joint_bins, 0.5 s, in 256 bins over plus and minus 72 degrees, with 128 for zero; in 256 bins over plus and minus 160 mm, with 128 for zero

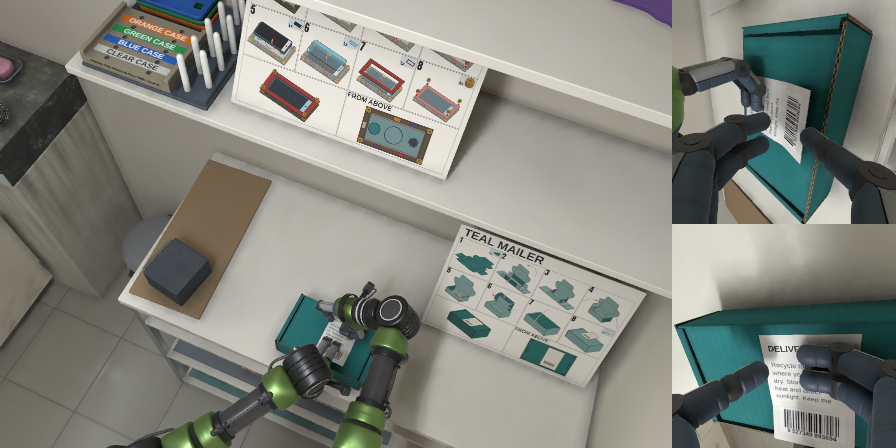R joints -1 32 59 56 -85 95, 666 -77 76, 2 28 -96, -10 -96 -28, 22, tips 0 -20 130, 12 18 131, -12 19 131. L joints -37 19 88 -3 -103 32, 578 -88 106, 69 -6 -72, -71 7 -70, 25, tips 0 23 146, 12 -20 147, -12 -20 147. Torso joints 678. Base. Camera 183 -193 1407, 48 14 -87, 36 -93 5

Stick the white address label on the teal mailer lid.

128 128 128 127 128 128 58 128 128 128 128 129 128 128 128 128 127 126 131 128 127 129 50 128 128 128 128 128 128 128 128 128 128 128 128 128
